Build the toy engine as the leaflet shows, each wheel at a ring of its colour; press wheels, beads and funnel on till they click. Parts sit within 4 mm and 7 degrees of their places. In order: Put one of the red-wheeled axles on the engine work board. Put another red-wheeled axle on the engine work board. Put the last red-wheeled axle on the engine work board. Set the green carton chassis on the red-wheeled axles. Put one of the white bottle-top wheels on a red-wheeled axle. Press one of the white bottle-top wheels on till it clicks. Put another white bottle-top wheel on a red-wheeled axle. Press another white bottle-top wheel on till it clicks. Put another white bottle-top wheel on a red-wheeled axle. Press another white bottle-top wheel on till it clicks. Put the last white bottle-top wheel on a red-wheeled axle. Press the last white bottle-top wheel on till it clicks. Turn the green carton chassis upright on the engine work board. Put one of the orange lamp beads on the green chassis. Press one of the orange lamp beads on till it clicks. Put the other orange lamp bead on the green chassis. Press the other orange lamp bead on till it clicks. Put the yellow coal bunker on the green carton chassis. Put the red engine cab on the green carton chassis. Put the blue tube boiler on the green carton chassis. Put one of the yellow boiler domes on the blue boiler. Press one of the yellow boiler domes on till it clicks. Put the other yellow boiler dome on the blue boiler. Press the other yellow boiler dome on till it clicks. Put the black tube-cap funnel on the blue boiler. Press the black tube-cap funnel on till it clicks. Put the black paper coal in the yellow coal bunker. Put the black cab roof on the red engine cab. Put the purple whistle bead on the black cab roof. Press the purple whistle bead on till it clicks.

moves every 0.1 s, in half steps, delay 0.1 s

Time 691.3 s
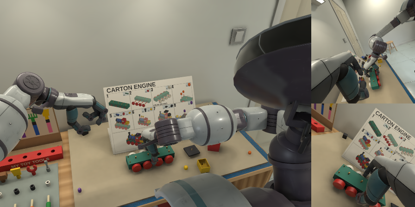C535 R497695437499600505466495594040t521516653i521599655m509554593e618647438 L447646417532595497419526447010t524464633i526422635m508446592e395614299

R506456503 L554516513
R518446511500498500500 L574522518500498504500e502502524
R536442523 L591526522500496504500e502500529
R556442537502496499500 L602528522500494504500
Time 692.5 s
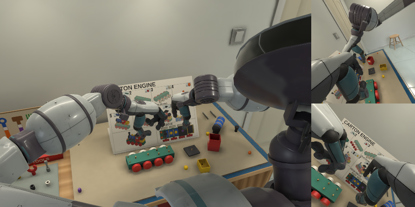C535 R530663458500600506460494591040t521516653i521599655m509554593e655624437 L502662430523597499421518441011t524464633i526420635m509445593e400618327

R581442553502496499500 L606530525502496503500
R582446552502496499500 L608530524503496505500
R582446555500496500500e572466464 L609530526501494506500e547506591
R581446553500494500500 L609530526501494506500e555508593
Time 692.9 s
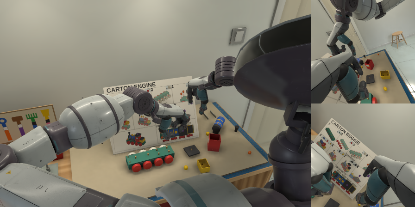C535 R547651469500600507457494590040t521516653i521599655m509554593e672618430 L524669435520598501423516439011t524464633i526420635m509445593e408621345

R577446551 L607530527503496505500e560514590
R566456543500496500500 L606532525502496503500e568520588
R547468531 L606532525502494503500e573522585
R527482519 L607532527503494505500e579524582
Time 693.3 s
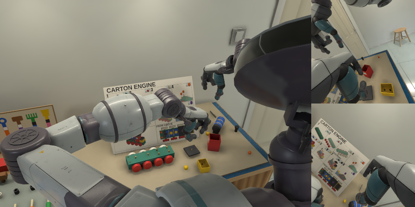C535 R563640479500600507454494588040t521516653i521599655m509554593e685612422 L547675440516599501424513436011t524464633i526420635m509445593e421623364

R511494507502500499500 L607532527501494506500e584528579
L607532527501494506500e589528576
L606532525503494505500e592528569
L607532527503496505500e597526565
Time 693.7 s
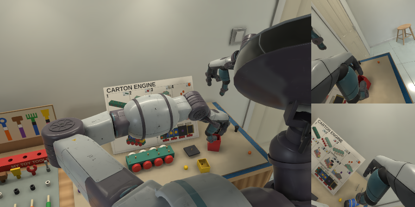C535 R567638481501600507453494588040t521516653i521599655m509554593e687610421 L570681446512599502426510433011t524464633i526420635m509445593e439628381

L607530527503496505500e601526560
L602536525503494505500e600528551
L591544522503494505500e592528540
L572548517502496503500
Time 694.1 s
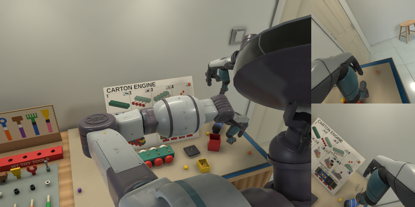C535 R567638481501600508453494588040t521516653i521599655m509554593e687611421 L592688451508600504428508431011t524464633i526420635m509445593e460633394

L554550513502496503500
L533548509
L516540505501498502500
L502528503
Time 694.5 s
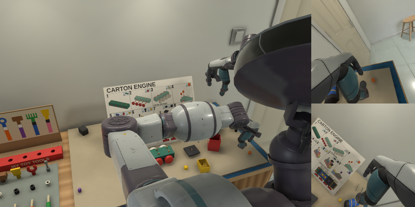C535 R567638481501600508453494588040t521516653i521599655m509554593e687610421 L605698454505600504429507429011t524464633i526420635m509445593e473640398

L500514500
hold
L500502500
R500500500
